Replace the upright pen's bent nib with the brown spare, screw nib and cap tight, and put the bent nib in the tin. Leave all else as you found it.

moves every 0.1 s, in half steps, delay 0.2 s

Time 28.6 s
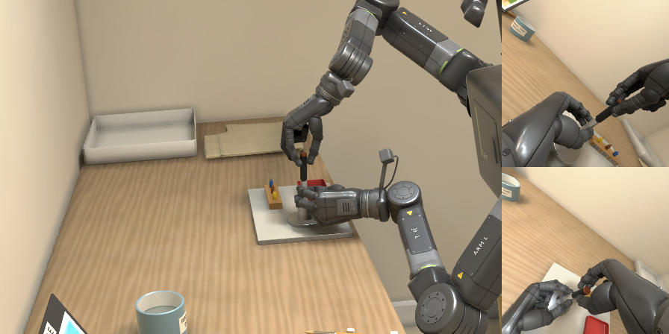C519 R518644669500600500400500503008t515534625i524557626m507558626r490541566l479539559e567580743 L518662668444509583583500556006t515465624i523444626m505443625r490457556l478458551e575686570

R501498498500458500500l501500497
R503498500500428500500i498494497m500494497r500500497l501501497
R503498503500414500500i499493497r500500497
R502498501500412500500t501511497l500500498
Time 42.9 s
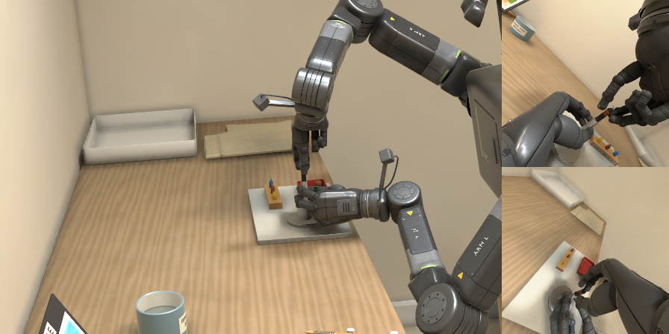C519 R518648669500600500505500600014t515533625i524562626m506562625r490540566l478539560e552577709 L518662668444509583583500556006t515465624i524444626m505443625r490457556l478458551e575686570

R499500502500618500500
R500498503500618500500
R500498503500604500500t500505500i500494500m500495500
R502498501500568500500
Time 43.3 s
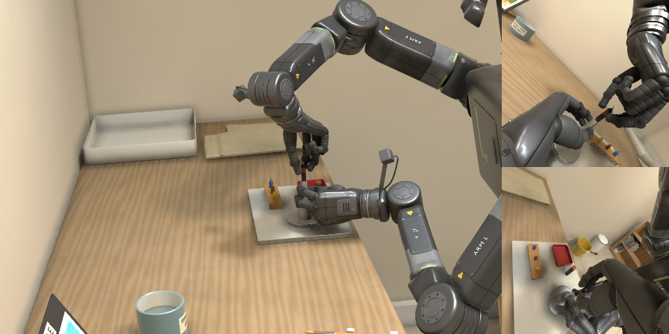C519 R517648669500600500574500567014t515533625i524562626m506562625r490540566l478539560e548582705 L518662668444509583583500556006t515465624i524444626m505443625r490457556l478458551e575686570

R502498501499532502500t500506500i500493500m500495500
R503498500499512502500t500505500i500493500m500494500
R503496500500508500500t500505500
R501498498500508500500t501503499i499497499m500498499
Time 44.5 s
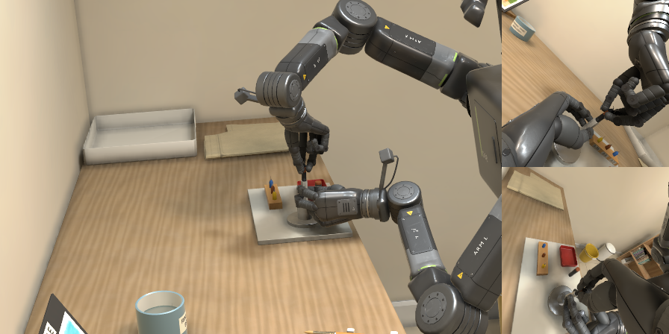C519 R517648669500600500545500589000t516540624i524554626m506556625r490540561l479539555e548582706 L518662668444509583583500556006t515465624i524444626m505444625r490457556l478458551e575686570

R504496501500374500500r500501497l500501498
R504496501500374500500e538470564
R504498501500376500500
R503496503500376500500r499501499l500501499e532516603
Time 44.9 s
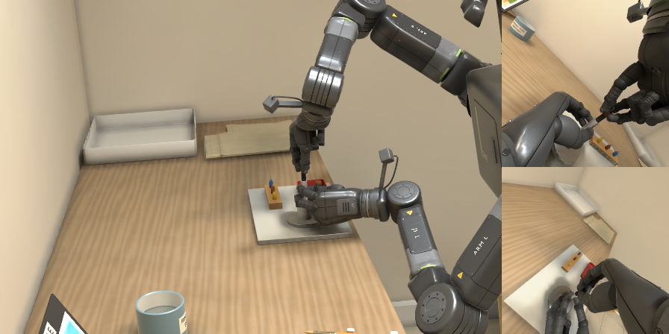C519 R518648669500600500466500594000t516540624i524553625m506555625r491540558l479540553e554574711 L518662668444509583583500556006t515465624i524444626m505444625r490457556l478458551e575686570

R503496503500376500500
R502496501499376502500
R502498501499376502500r500501499l500501499e552546617
R502496501499382502500
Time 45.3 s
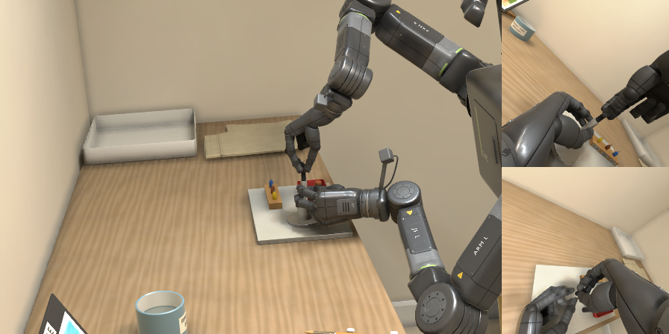C519 R518648669501600500408501540000t516540624i524553625m506555625r490541557l478541552e560576730 L518662668444509583583500556006t515465624i524444626m505444625r490457556l478458551e575686570

R502496501502386501500
R502496501502394501500
R500496500499400502500
R498496499499422502500t500507498m500497499r500501500
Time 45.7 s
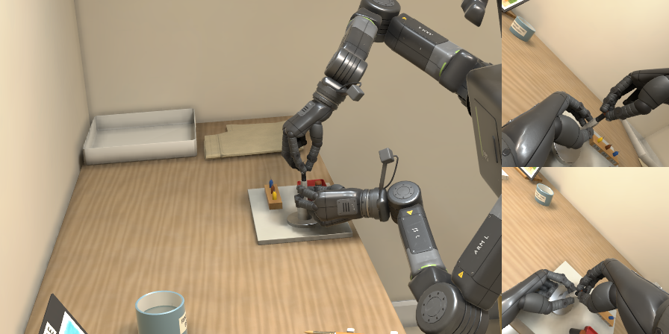C519 R518648670500600500406501466000t516540624i524553625m506555625r490542556l478542551e569585749 L518662668444509583583500556006t515465624i524444626m505444625r490457556l478458551e575685570

Rt500502499i499501500m500501500r500500503l500499501e507516514
R501496498500490500500t499495500i500506500m500504500r500498508l501498506
R503496497500506500500t499493500i500508500m500506500r500499506l501498507
R503496497500522500500t499493501i500507500m500506501r500499503
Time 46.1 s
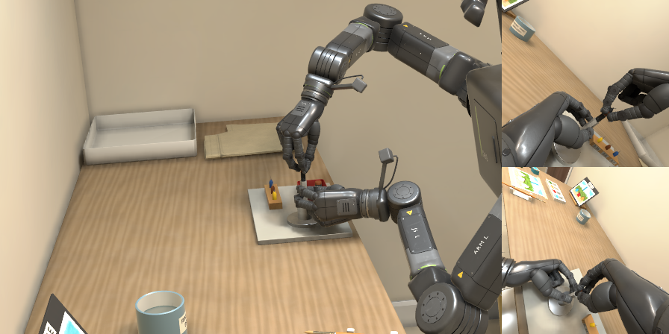C519 R518648670500600500428500430001t516539624i524554625m506556625r490542558l478541552e572593756 L518662668444509583583500556006t515465624i524444626m505444625r490457556l478458551e575686570

R504500498500550500500m500503500r500500502l500499504
R504500498501578498500t500498500i500501500m500501500r500500502l500500502
R504498495502598501500r500500502l500500501
R502498494502610501500t500501500r500500502
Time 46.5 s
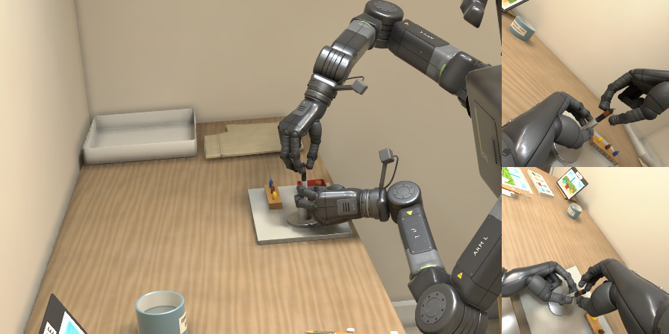C519 R518648670500600499415500447015t515532625i524561625m506562625r490540564l479539559e572591755 L518662668444509583583500556006t515465624i524444626m505443625r490457556l478458551e575686570

R501496496500620500500
R501496496500622500500
R501496496500622500500
R501498496503622500500e453468384
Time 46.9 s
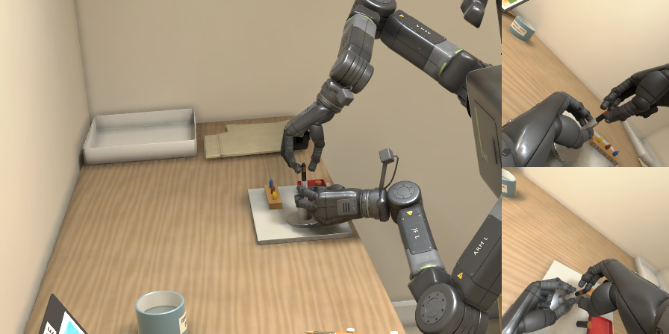C519 R518648669500600499401500515014t515532625i524561625m506561625r490540566l479539559e565582743 L518662668444509583583500556006t515465624i524444626m505444625r490457556l478458551e575686570

R501500496501620498500
R500500497501620498500e465494401
R501500498501620498500e473498410
R500498497500620500500
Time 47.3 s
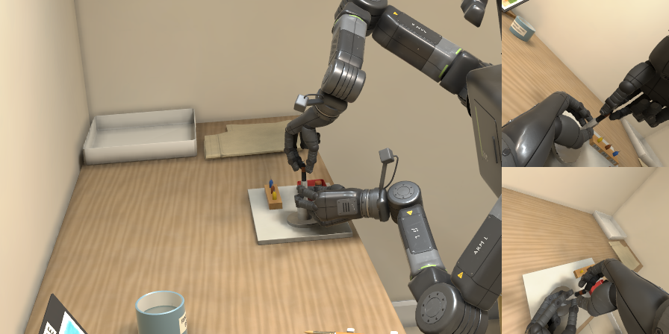C519 R518648669500600499441500581014t515533625i524561625m506561625r490540566l479539559e556576722 L518662668444509583583500556006t515465624i524444626m505444625r490457556l478458551e575686570

R501496498500620500500
R500498500500618500500e477524458 Lt502478492m501507497
R499498502500620500500
R499498502500620500500
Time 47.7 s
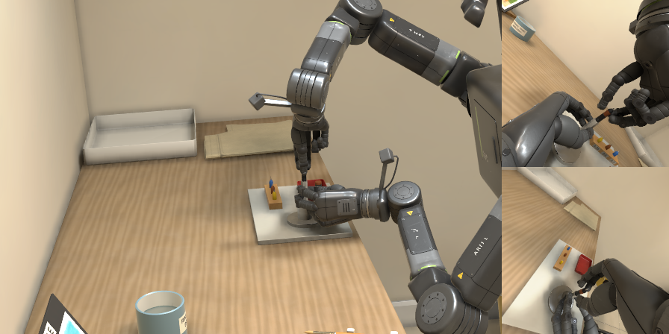C519 R518648669500600500515500599013t515533625i524561625m506561625r490540566l479539559e552577708 L518662668444509583583500556006t515465624i524444626m505444625r490457556l478458551e575686570

R500498503500620500500e487524503
R500498503500616500500t500503500i500498500m500499501
R502498501500588500500t500506500i500495500m500496501
R503498500500550500500
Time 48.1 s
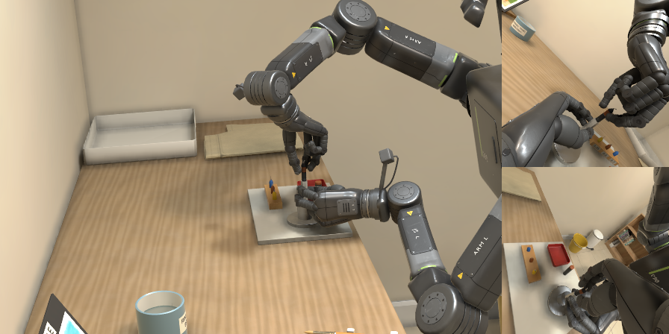C519 R517648669500600500580500560013t515533625i524561625m506561625r490540566l479539559e548582705 L518662668444509583583500556006t515465624i524444626m507443625r490457556l478458551e575686570

R503498500t500506500i500495500m500494500
Rt500506500i500495500m500494500
Rt500502500i499500500m500494500
Rt501504499i499498499m500499499
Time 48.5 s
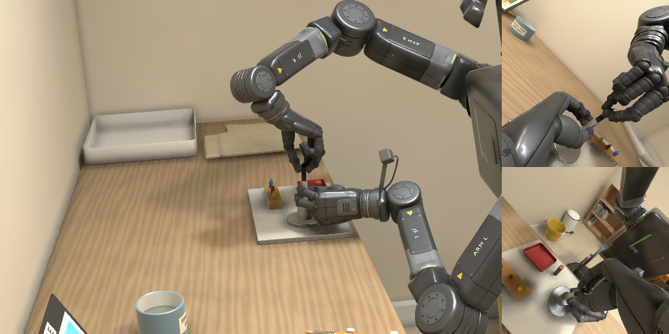C519 R517648669500600500595500532003t515538625i524557626m506556626r490540566l479539559e548583708 L518662668444509583583500556006t515465624i524444626m507443625r490457556l478458551e575686570

Rt501508497i499496498m500498497r500500499l500500499
Rt501509497r500500497l501500497
R503498500500498500500m500497498
R503498500500464500500r500500497
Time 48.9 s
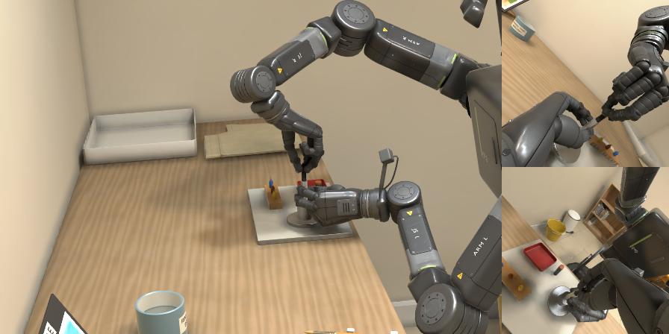C519 R517648669500600500595500533000t515540625i524556626m506555625r490540565l478539559e548583708 L518662668444509583583500556006t515465624i524444626m507443625r490457556l478458551e575686570

R504498498500422500500t501508497r500500497l500500498e502488476
R505498497500388500500l500500498
R505496497500378500500r500500497l500500498
R504498498500376500500i498495498m500497499l500501498
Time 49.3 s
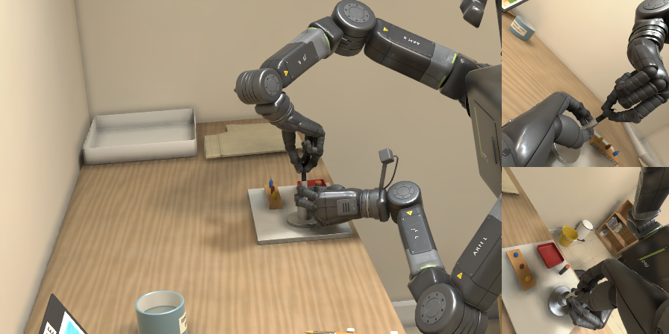C519 R517648669500600500580500559000t515541624i525556625m506554625r490540562l479539556e548583706 L518662668444509583583500556006t515465624i524444626m507443625r490457556l478458551e575686571

R503498500500378500500t501509497r500501498l500501498e519472518
R504498501502376501500t501510497m500496499r500501498l500501498
R504496501502378501500r500501498l500501498
R504496501500378500500i499494499
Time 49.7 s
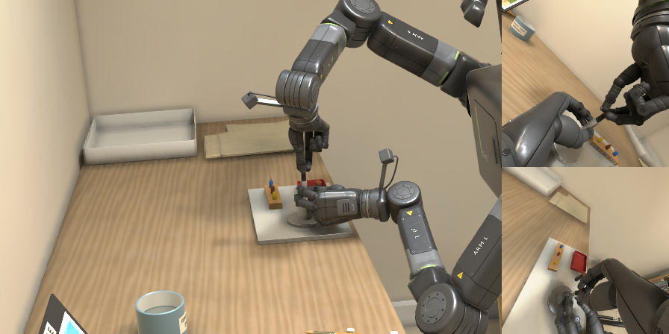C519 R518648669500600500512500599000t515541624i524556625m506554625r490541559l479540553e550578707 L518662668444509583583500556006t515465624i524444626m507443625r490457556l478458551e575686570

R502498501500378500500r499501498e531492579
R502498501500378500500
R504498501500378500500
R504498501500380500500e544526614
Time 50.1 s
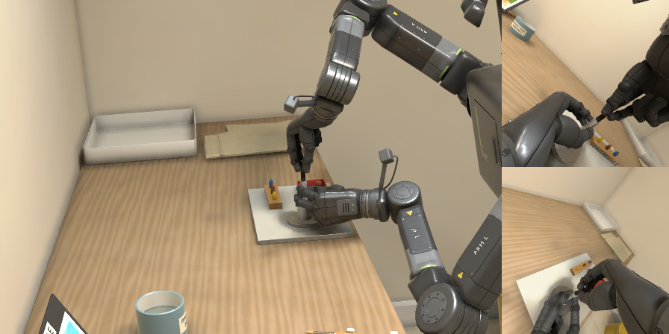C519 R518648669500600500437500578000t515541625i524556626m506553625r490542557l478541552e556575718 L518662668444509583583500556006t515465624i524444626m507443625r490457556l478458551e575686570

R503498503500378500500
R502498501500380500500
R502498501499384502500e550556597
R500498500499392502500 Lt503479492i497514494m499508496
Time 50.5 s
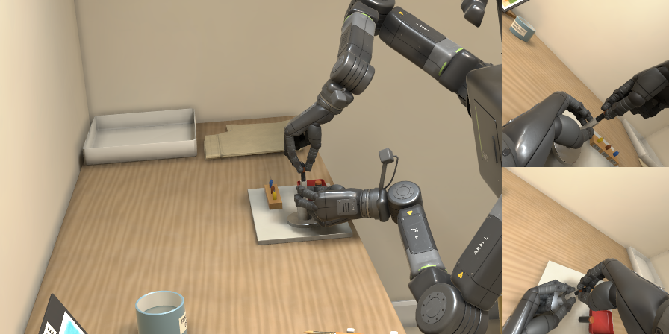C519 R518648669501600500401501510000t515541625i524555626m506553625r490542556l478541552e563579738 L518662668444509583583500556006t515465624i524444626m507443625r490457556l478458551e575686570

R500498500499400502500
R500498500500408500500t501509497i499496498m500498499r500501499
R500498500499440502500t500503499i499498499m500499499
Rt500499500i500501500m500501500r500499500
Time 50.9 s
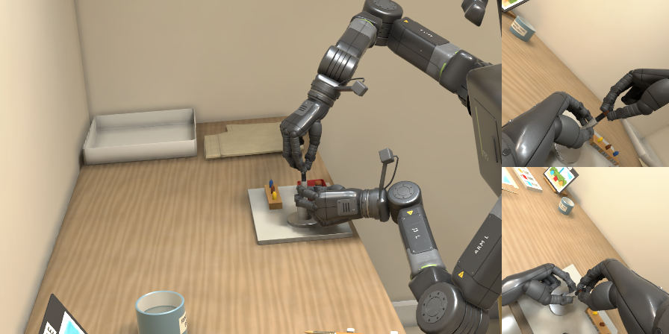C519 R518648670500600500417500445000t515541625i524555626m506553625r490542556l478541552e571589754 L518662668444509583583500556006t516465624i524444626m507443625r490457556l478458551e575685570

R503498497502500501500t500499500i500501500r500499500
R503498497502512501500t500498500i500502500m500502500
R503498497500538500500t500498500i500503500m500503500
R503498497500566500500t500495500i500505500m500507501r500500501l500500501
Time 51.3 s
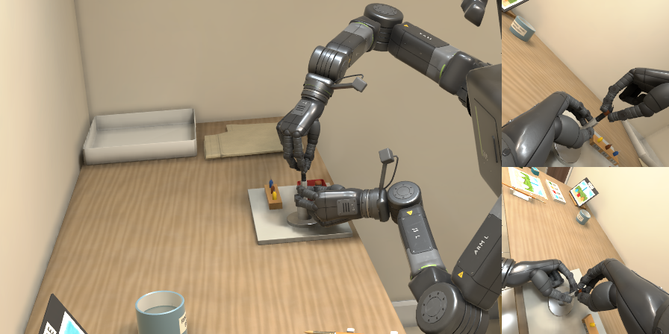C519 R518648670500600500427500431001t515538625i524557626m506554625r490541556l478541551e572593756 L518662668444509583583500556006t516465624i524444626m507443625r490457556l478458551e575685570

R504498495500590500500t500493500i500505500m500509501r500499502
R502498494500604500500t500495499i499503499m500505500r500499506l501498505
R501496496500614500500t500498500i499500500r500499504l500499504
R501496496500620500500m500499500r500500503e448444393
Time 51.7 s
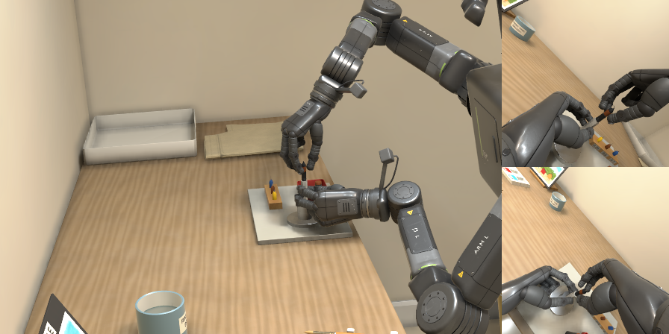C519 R518648670500600500405500468013t515533625i524562626m506561626r490541558l478541552e570588752 L518662668444509583583500556006t515465624i524444626m507443625r490457556l478458551e575685570

R501496496502622501500i500499500r500500502l500500502
R501498496503622500500r500500502
R501498496501622498500r500500502e457474388
R501498496501620498500r500500502l501500502
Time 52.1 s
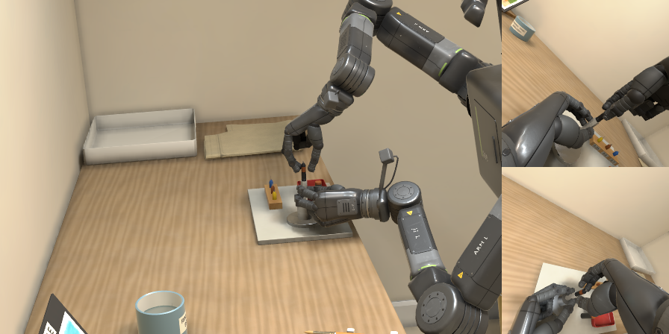C519 R518648669500600499410500543014t515532625i523561626m506561625r490540562l478540557e561579735 L518662668444509583583500556006t516465624i524444626m507443625r490457556l478458551e575686570

R501498498501620498500r500500502e472490405
R501498498500620500500r500500502
R498498499500620500500l500499501e478510433
R498498499500620500500r500500501
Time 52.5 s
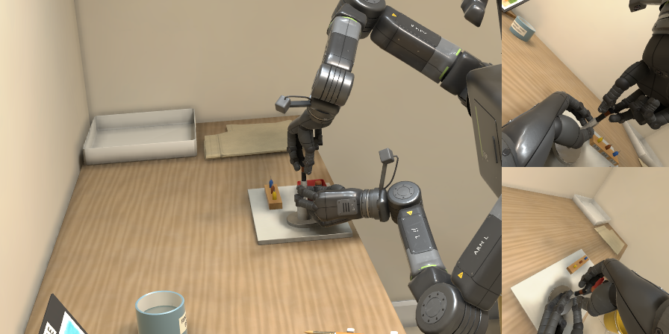C519 R518648669500600500466500594014t515532625i524561625m506561625r490540565l479540559e554575716 L518662668444509583583500556006t516465624i524444626m507443625r490457556l478458551e575686570

R500498500500618500500
R502498501500618500500
R502498501500618500500e485526496
R500498503500620500500
